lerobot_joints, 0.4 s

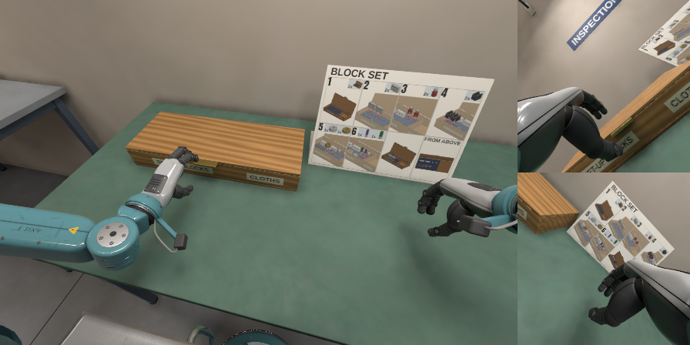R joints 98 77 -94 141 -127 73 -110, 418 -276 129, 0 0 -100, 100 0 0, 34, tips 15 22 124, 21 71 125, 4 72 125. L joints 67 73 -106 144 -40 -77 107, 446 255 111, 72 0 -69, -69 0 -72, 60, tips 15 -9 124, 21 -84 125, 4 -85 125. Torso joints 298. Base. Head 12 48. Camera 149 17 491, 66 14 -74, 21 -98 0
{"right_j1.pos": 98.1, "right_j2.pos": 76.8, "right_j3.pos": -93.5, "right_j4.pos": 140.6, "right_j5.pos": -126.8, "right_j6.pos": 73.0, "right_j7.pos": -110.0, "right_grip.pos": 35, "right_thumb_x.pos": 15.3, "right_thumb_y.pos": 22.4, "right_thumb_z.pos": 124.4, "right_index_x.pos": 20.9, "right_index_y.pos": 71.1, "right_index_z.pos": 125.2, "right_middle_x.pos": 3.8, "right_middle_y.pos": 71.9, "right_middle_z.pos": 124.8, "left_j1.pos": 67.1, "left_j2.pos": 73.1, "left_j3.pos": -106.0, "left_j4.pos": 143.6, "left_j5.pos": -40.4, "left_j6.pos": -77.4, "left_j7.pos": 106.8, "left_grip.pos": 63, "left_thumb_x.pos": 15.1, "left_thumb_y.pos": -9.3, "left_thumb_z.pos": 124.3, "left_index_x.pos": 21.5, "left_index_y.pos": -84.1, "left_index_z.pos": 125.0, "left_middle_x.pos": 4.0, "left_middle_y.pos": -84.7, "left_middle_z.pos": 124.8, "t1.pos": 297.6, "forward.pos": 0.0, "left.pos": 0.0, "turn_left.pos": 0.0, "pan.pos": 12.1, "tilt.pos": 47.9}

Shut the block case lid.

{"right_j1.pos": 98.1, "right_j2.pos": 77.0, "right_j3.pos": -93.5, "right_j4.pos": 140.9, "right_j5.pos": -126.9, "right_j6.pos": 73.1, "right_j7.pos": -109.9, "right_grip.pos": 36, "right_thumb_x.pos": 15.3, "right_thumb_y.pos": 22.3, "right_thumb_z.pos": 124.9, "right_index_x.pos": 20.9, "right_index_y.pos": 71.1, "right_index_z.pos": 125.2, "right_middle_x.pos": 3.8, "right_middle_y.pos": 72.1, "right_middle_z.pos": 125.4, "left_j1.pos": 67.0, "left_j2.pos": 73.2, "left_j3.pos": -106.1, "left_j4.pos": 143.8, "left_j5.pos": -40.7, "left_j6.pos": -77.6, "left_j7.pos": 106.8, "left_grip.pos": 63, "left_thumb_x.pos": 15.1, "left_thumb_y.pos": -9.3, "left_thumb_z.pos": 124.3, "left_index_x.pos": 21.5, "left_index_y.pos": -84.2, "left_index_z.pos": 125.0, "left_middle_x.pos": 4.1, "left_middle_y.pos": -85.0, "left_middle_z.pos": 124.4, "t1.pos": 297.6, "forward.pos": -38.1, "left.pos": 0.0, "turn_left.pos": 0.0, "pan.pos": 12.1, "tilt.pos": 47.8}
